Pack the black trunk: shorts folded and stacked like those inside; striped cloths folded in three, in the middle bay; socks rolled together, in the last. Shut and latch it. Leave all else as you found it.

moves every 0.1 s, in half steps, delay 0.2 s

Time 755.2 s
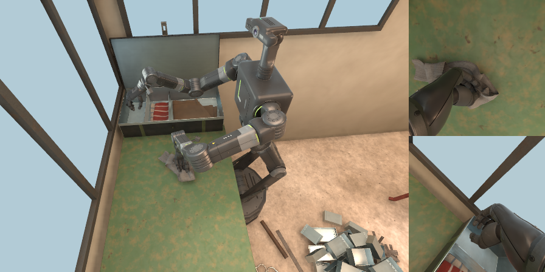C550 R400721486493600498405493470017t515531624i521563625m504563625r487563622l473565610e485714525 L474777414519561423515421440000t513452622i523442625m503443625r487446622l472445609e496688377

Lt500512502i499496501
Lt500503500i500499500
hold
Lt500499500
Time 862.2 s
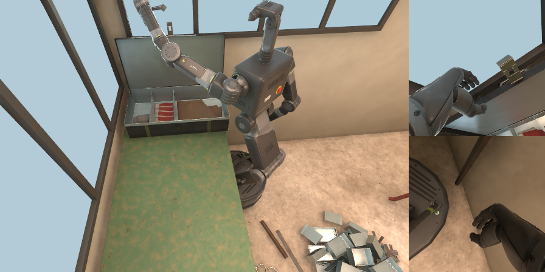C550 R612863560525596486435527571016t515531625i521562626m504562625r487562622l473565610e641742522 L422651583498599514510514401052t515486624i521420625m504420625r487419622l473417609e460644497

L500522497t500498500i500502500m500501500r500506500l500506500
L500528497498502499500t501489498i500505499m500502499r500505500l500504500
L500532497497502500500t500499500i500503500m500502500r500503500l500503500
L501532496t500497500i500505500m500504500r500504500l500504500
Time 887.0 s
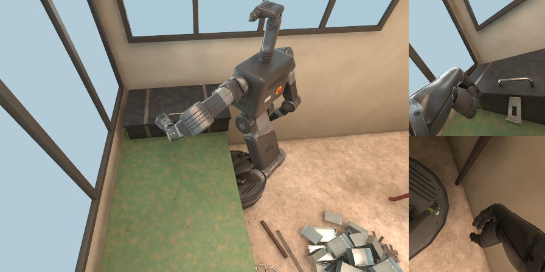C550 R612863559525596486435527571016t515531625i521562626m504562625r487562622l473565610e641742522 L445731468488583554560550437000t521456580i517453624m507456575r490460566l478461560e492642390

L537490504511512483500
L523494503
L509498502504504495500
hold
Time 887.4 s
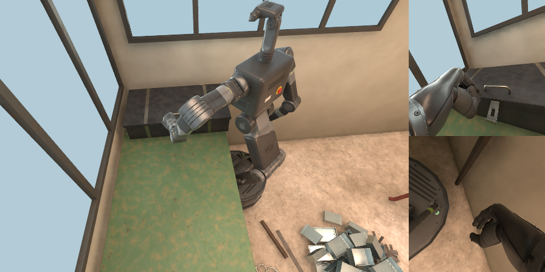C550 R612863560525596486435527571016t515531625i521562626m504562625r487562622l473564610e641742522 L457728468505577563561548437000t521456580i517453624m507456575r490460566l478461560e491638392

L499498504500500500500
L499498504
hold
L500502503
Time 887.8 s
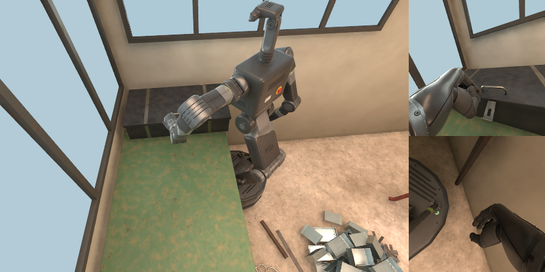C550 R612863560525596486436527571016t515531625i521562626m504562625r487562622l473565610e641742522 L458727468507576564561548436000t521456580i517453624m507456575r490460566l478461560e490638393

L500510503
L500518503
L501526506
L501530506
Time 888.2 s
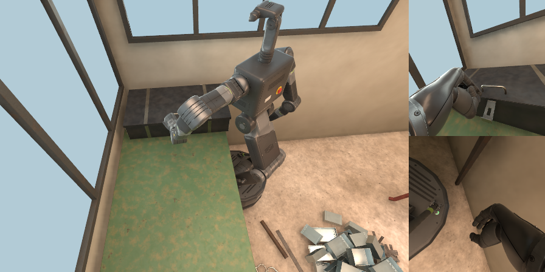C550 R612863560525596486435527571016t515531625i521562626m504562625r487562622l473565610e641742522 L458729468507576564561548437000t521456580i517453624m507456575r490460566l478461560e490638392

L501534506
L501532506
L502534507
L501532506
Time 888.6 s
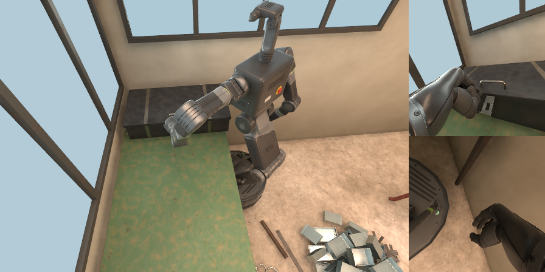C550 R612863559525596486436527571016t515531625i521562626m504562625r487562622l473564610e641742522 L458736469507576564561548437000t521456580i517453624m507456575r490460566l478461560e486643393

L499534504
L501532506497500500500
L501534506
L501534506
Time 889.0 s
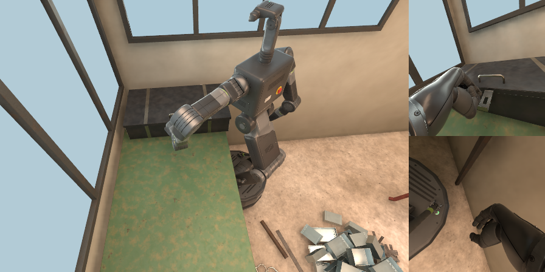C550 R612863559525596486435527571016t515531625i521562626m504562625r487562622l473565610e641742522 L458743470507576564561548437000t521456580i517453624m507456575r490460566l478461560e482650393

L499534507
L501532506501498498500
L499532504503496500500
L499528504506494499500
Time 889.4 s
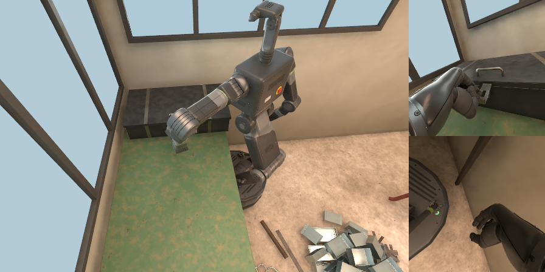C550 R612863560525596486435527571016t515531625i521562626m504562625r487562622l473565610e641742522 L458750470507577564561547436000t521456580i517453624m507456575r490460566l478461560e479655395

L500524503508490496500
L502520504512488494500
L502520504512488494500
L501520506512488494500
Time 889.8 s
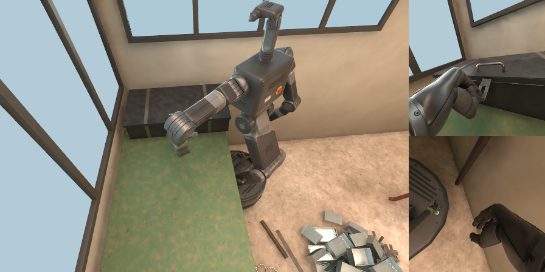C550 R612863560525596486435527571016t515531625i521562626m504562625r487562622l473564610e641742522 L458755471505573568565549442000t521456580i517453624m507456575r490460566l478461560e475662397

L499520507511486496500i500498501
L500520510512486494500
L501520511512488494500
L501520511512488494500
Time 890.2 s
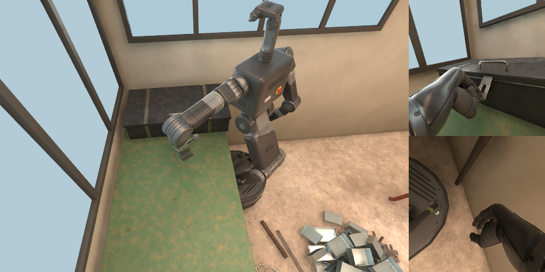C550 R612863560525596486435527571016t515531625i521562626m504562625r487562622l473565610e641742522 L458759472501567574571552453000t521456580i517452625m507456575r490460566l478461560e471669400

L500518513512488494500
L502518514511488493500i499500500
L500516516512488492500
L499516517513488493500
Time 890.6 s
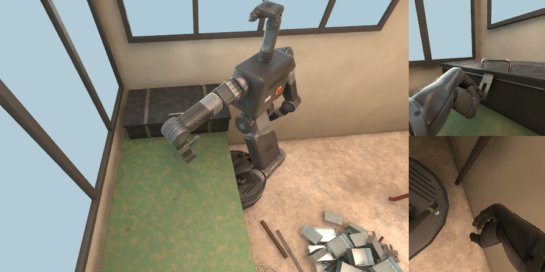C550 R612863560525596486435527571016t515531625i521562626m504562625r487562622l473565610e641742522 L458763474497560580577552464000t521456580i517451625m507456575r490460566l478461560e469677403

L498514519513490493500i500501500
L499512520512490492500
L499512520512490492500
L501510518511490493500
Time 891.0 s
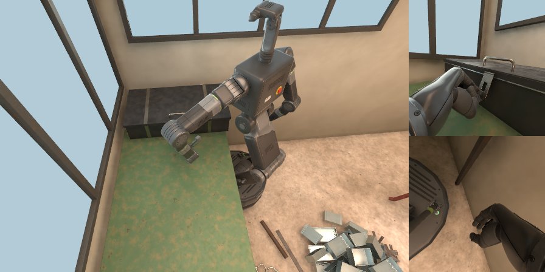C550 R612863560525596486435527571016t515531625i521562626m504562625r487562622l473565610e641742522 L458766477494552585583551475000t521456580i517452625m507456575r490460566l478461560e467684407

L500506516509492495500
L500504513505496497500i500501500
hold
hold
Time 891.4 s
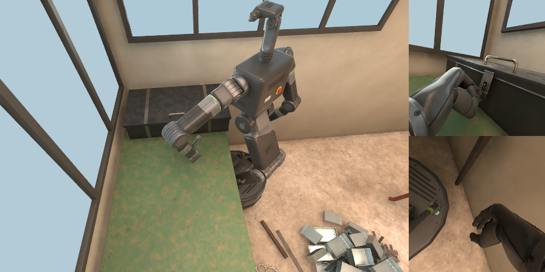C550 R612863560525596486435527571016t515531625i521562626m504562625r487562622l473565610e641742522 L458768480491546588586548484000t521456580i517452624m507456575r490460566l478461560e466690410

Li500499500
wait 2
L500498503501498498500
L499500504502498497500i500498501
L499500507502498497500
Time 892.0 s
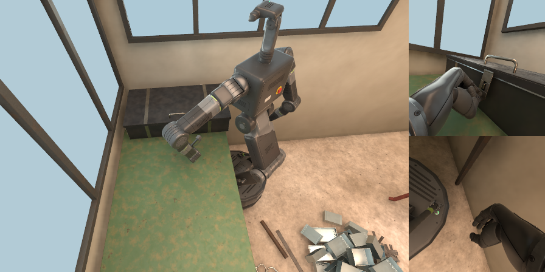C550 R612863559525596486436527571016t515531625i521562626m504562625r487562622l473565610e641742522 L458768480491546588586548484000t521456580i518454624m507456575r490460566l478461560e466691410

L500502510504498498500
L500502510505496497500i499498501e494506511
L500502510
L498500512502498497500
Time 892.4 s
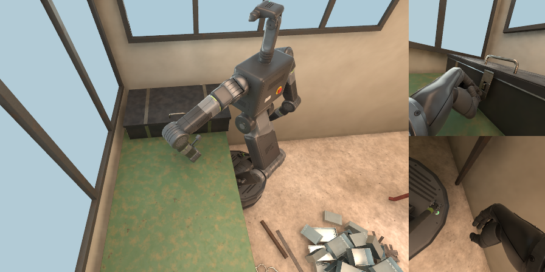C550 R612863559525596486435527571016t515531625i521562626m504562625r487562622l473565610e641742522 L458768481491544589587547486000t521456580i518453624m507456575r490460566l478461560e466692411

L500500510502498497500
L501500508502498497500
L501500508i499498501
hold
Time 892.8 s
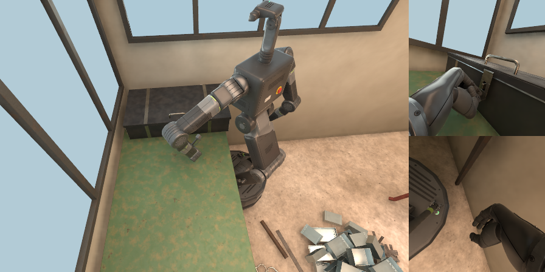C550 R612863560525596486435527571016t515531625i521562626m504562625r487562622l473565610e641742522 L458769483490542590589545489000t521456580i517453624m507456575r490460566l478461560e465693413

Li499497501
Li499498501
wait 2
L501494496
L501486483
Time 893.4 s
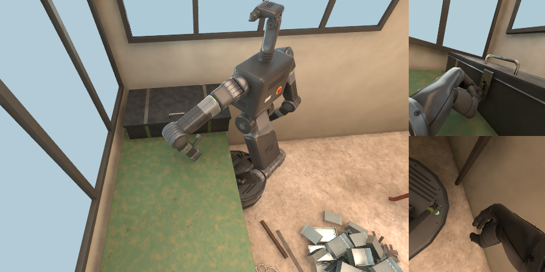C550 R612863559525596486435527571016t515531625i521562626m504562625r487562622l473565610e641742522 L458769483490541591589544490000t521456580i517453624m507456575r490460566l478461560e465694413

L502476468496502505500i500499500
L504468460492506507500i500501500
L504460457488508508500
L504456460485510509500i500501500
